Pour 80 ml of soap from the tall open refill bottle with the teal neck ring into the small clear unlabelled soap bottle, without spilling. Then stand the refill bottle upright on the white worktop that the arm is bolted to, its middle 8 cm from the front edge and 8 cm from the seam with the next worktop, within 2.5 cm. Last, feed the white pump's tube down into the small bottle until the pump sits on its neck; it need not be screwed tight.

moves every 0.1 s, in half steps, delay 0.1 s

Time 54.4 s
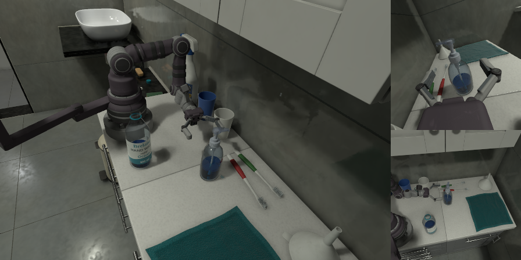C540 R514604372544509411410500456092e489564432

R486494531527498514500e477430477
R489494522518500509500e484452481
R496496511
hold
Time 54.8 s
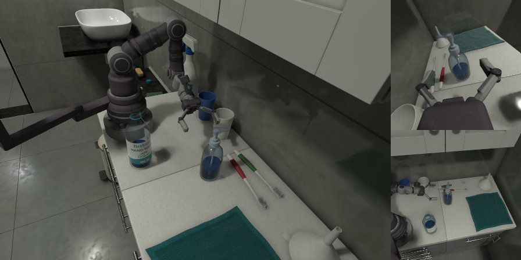C540 R511603377543527414411500455092e486551429

R499500502502500501500
R500500500
hold
hold
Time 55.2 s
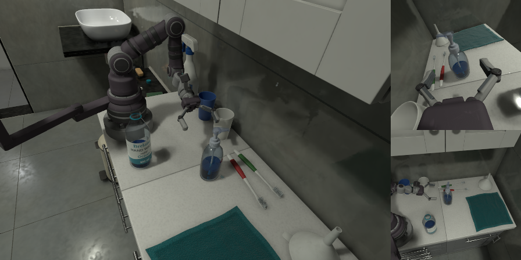C540 R511603378543529414411500455092e485549428

hold
hold
hold
hold
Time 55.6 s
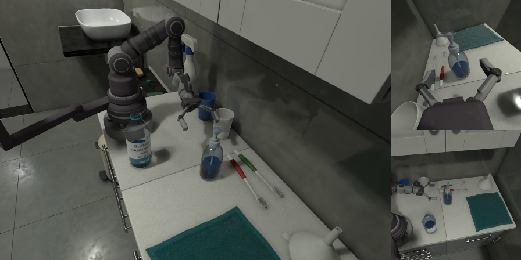C540 R511603378543529414411500455092e485549428

hold
hold
hold
hold
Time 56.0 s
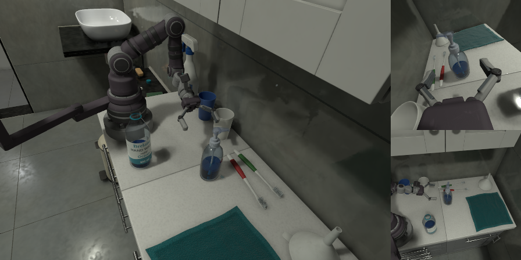C540 R511603378543529414411500455092e485549428

hold
hold
hold
hold
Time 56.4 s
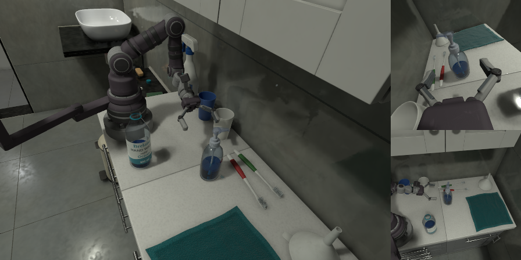C540 R511603378543529414411500455092e485549428

hold
hold
hold
hold
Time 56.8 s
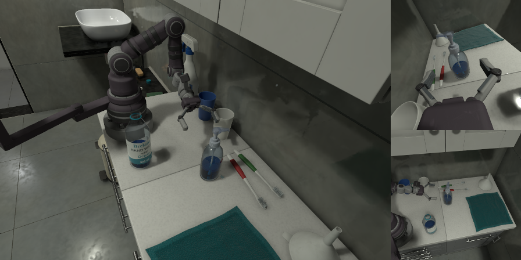C540 R511603378543529414411500455092e485549428

done
